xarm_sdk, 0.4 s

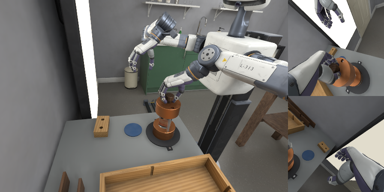R 499 -15 271, 1 0 -100, 98 18 0, 71, tips 15 4 124, 21 89 125, 4 90 126, -12 90 122, -28 92 108. L 414 161 203, 3 2 -100, -84 54 -2, 17, tips 15 -32 123, 21 -64 125, 4 -65 125, -12 -61 122, -28 -63 109. Camera 656 618 529, -22 -81 -54, -97 22 7
right.set_servo_cartesian([499.5, -15.2, 271.3, 179.7, 0.3, 100.2])
right.set_gripper_position(627)
right.move_thumb(15.1, 3.8, 124.3)
right.move_index(20.8, 89.4, 125.5)
right.move_middle(3.7, 89.8, 125.7)
right.move_ring(-12.4, 89.5, 122.0)
right.move_little(-27.5, 91.8, 108.3)
left.set_servo_cartesian([414.4, 161.2, 202.6, -178.9, 1.9, -122.4])
left.set_gripper_position(154)
left.move_thumb(14.7, -32.2, 123.1)
left.move_index(21.3, -64.1, 124.8)
left.move_middle(3.6, -65.2, 124.8)
left.move_ring(-12.2, -61.0, 121.9)
left.move_little(-27.6, -62.7, 109.0)

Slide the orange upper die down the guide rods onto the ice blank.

right.set_servo_cartesian([499.0, -15.6, 271.5, 179.7, 0.3, 100.2])
right.set_gripper_position(628)
right.move_thumb(15.2, 3.2, 124.5)
right.move_index(20.9, 89.2, 125.5)
right.move_middle(3.8, 90.0, 125.9)
right.move_ring(-12.4, 88.9, 121.8)
right.move_little(-27.4, 91.8, 108.5)
left.set_servo_cartesian([414.4, 160.5, 178.1, -178.5, 2.4, -122.4])
left.set_gripper_position(26)
left.move_thumb(18.4, -57.3, 113.1)
left.move_index(19.9, -48.0, 119.2)
left.move_middle(4.4, -54.7, 120.2)
left.move_ring(-12.2, -60.9, 121.9)
